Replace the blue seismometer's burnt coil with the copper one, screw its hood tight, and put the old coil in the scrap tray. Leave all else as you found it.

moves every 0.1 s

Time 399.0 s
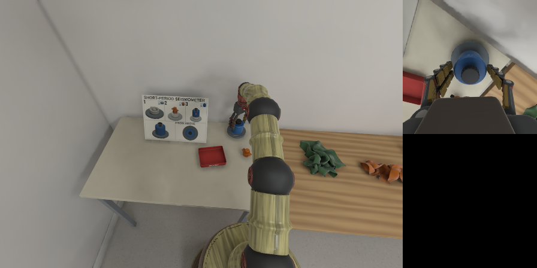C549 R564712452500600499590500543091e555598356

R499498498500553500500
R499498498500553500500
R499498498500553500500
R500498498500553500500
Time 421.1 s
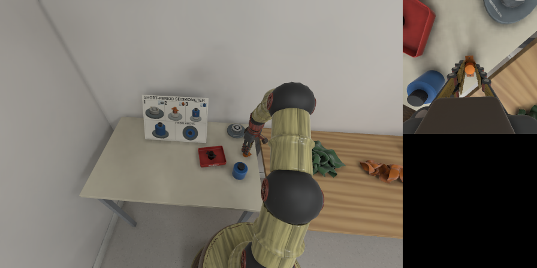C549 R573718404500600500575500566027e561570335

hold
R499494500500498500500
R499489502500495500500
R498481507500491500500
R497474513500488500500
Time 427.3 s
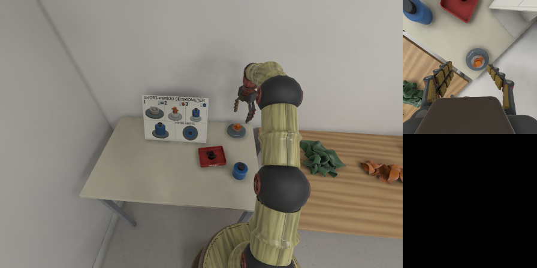C549 R563676435500600500435500576097e554568339

R494497442499480500500
R494498441499484500500
R494498440499490500500
R495498440499495500500
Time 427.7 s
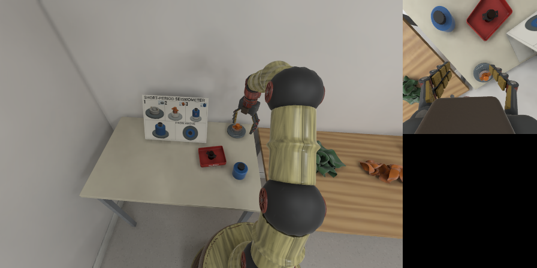C549 R561676412500600501421500561102e552553324

R495498440
R495498440
R494498441499500500500
R494498443
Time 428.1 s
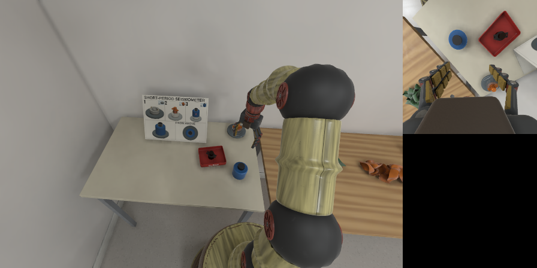C549 R559676389500600501420499561102e551543308

R495498449
R496499457
R498504468
R498510478
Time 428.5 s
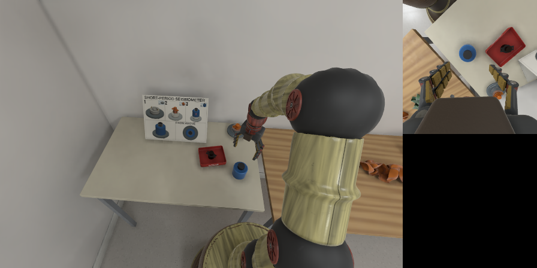C549 R558677373500600501420500561102e550538296

R499519487
R500526494
R500535497
R500538498
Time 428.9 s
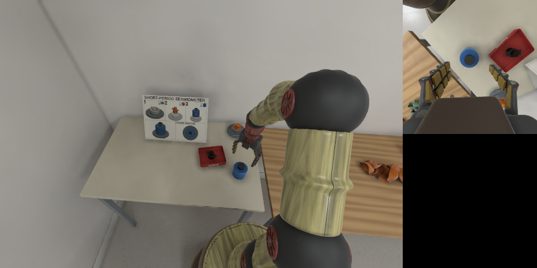C549 R557690371500600499420500561102e550541300

R500535498
R500528498
R500518499
R500511499
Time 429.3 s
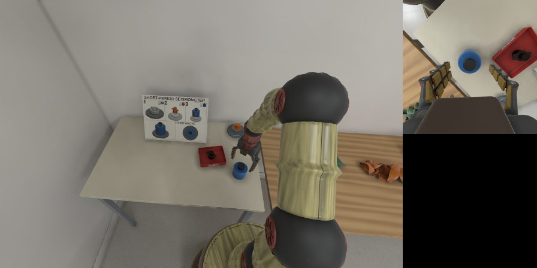C549 R557700371500600499421500561102e551547308

R500504499
hold
hold
hold
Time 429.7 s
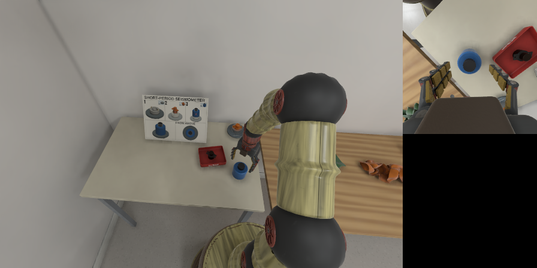C549 R557701371500600500421500561102e551548309

R500503499
R501508499
R501517498
R501523499
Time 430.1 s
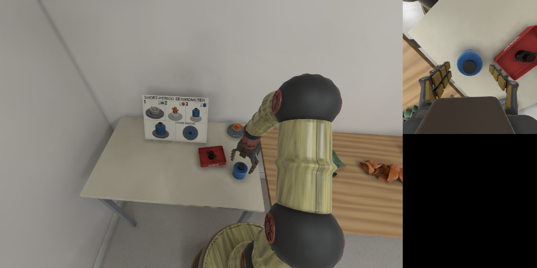C549 R558707370500600500420500561102e552550312

R500528498
R500526499500500499469
R500520499
R500512499501500500500
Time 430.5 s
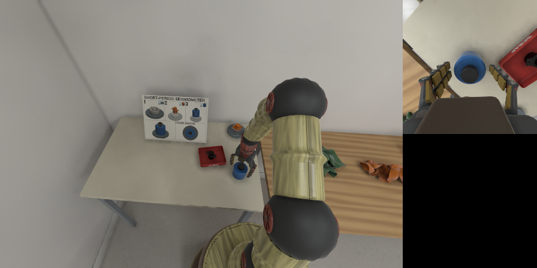C549 R558717370500600499420501561102e552556318

R500505499
hold
hold
hold
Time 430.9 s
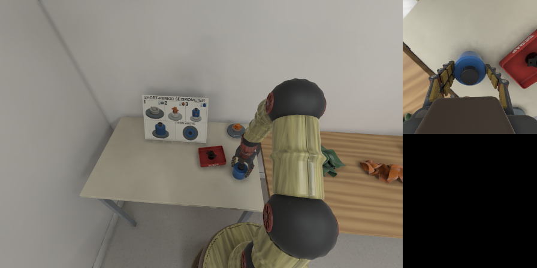C549 R558718370500600500421500561079e552557319

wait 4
R500499499
hold
hold
R500496500
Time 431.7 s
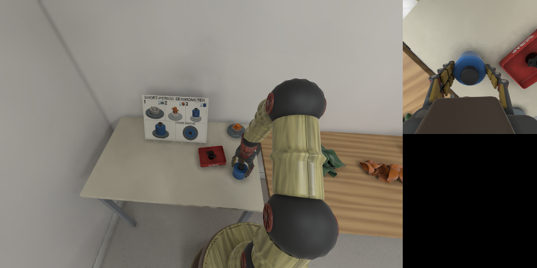C549 R558718370500600500420500561079e553557319

R501492502500501500500
R501484506500502500500
R501476512500504500500
R501467520500504500500
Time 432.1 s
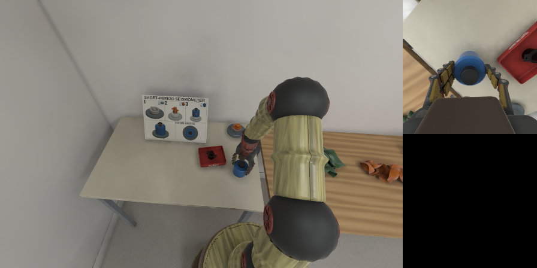C549 R558713373500600500422500563079e552555317

R502462528500504500500
R503462538500505500500
R503465545500505500500
R503473550500504500500
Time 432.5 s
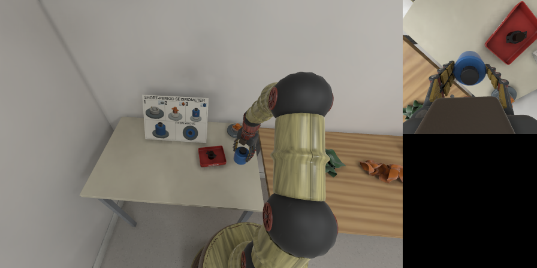C549 R559699388500600499427501568079e552552318

R504479553501504500500
R504488554501505500500
R504492554501505500500
R504496553501504500500
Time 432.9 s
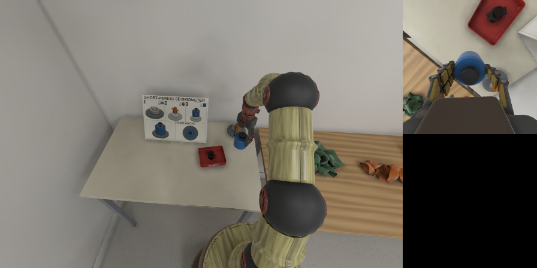C549 R561694409500600498431501573079e553559328

R504497553502504500500
R504498553502504500500
R504498552501505500500
R504498550501505499500
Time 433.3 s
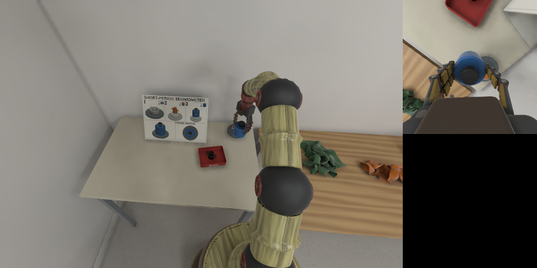C549 R563693431500600498436501577079e554572341

R503498546502505499500
R502499538502504500500
R502501529501504500500
R502506520501504500500
